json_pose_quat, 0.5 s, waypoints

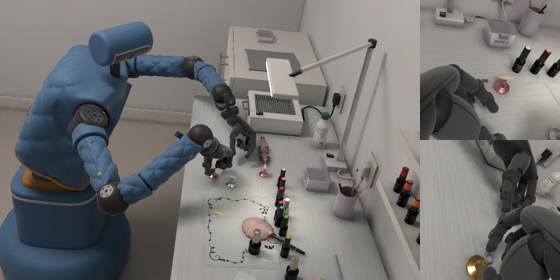R 621 -320 23, 2 5 -100, 64 77 5, 8, tips 17 29 108, 26 64 109, 6 44 74, -13 40 66. L 701 -232 42, -13 -74 -66, -97 -3 23, 16, tips 17 -24 124, 26 -69 125, 6 -44 75, -13 -41 66. Camera 562 -1590 941, 2 85 -53, 100 3 9
{"right": {"position": [0.621, -0.320, 0.023], "rotation": [0.003, 0.341, 0.940, 0.027], "gripper": 0.008, "thumb": [0.017, 0.029, 0.108], "index": [0.026, 0.064, 0.109], "middle": [0.006, 0.044, 0.074], "ring": [-0.013, 0.040, 0.066]}, "left": {"position": [0.701, -0.232, 0.042], "rotation": [0.351, 0.684, -0.603, 0.212], "gripper": 0.016, "thumb": [0.017, -0.024, 0.124], "index": [0.026, -0.069, 0.125], "middle": [0.006, -0.044, 0.075], "ring": [-0.013, -0.041, 0.066]}}

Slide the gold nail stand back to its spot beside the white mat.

{"right": {"gripper": 0.000, "thumb": [0.017, 0.035, 0.108], "index": [0.024, 0.055, 0.109], "ring": [-0.013, 0.040, 0.067]}, "left": {"rotation": [0.351, 0.687, -0.599, 0.212], "thumb": [0.017, -0.024, 0.123], "ring": [-0.013, -0.041, 0.067]}}
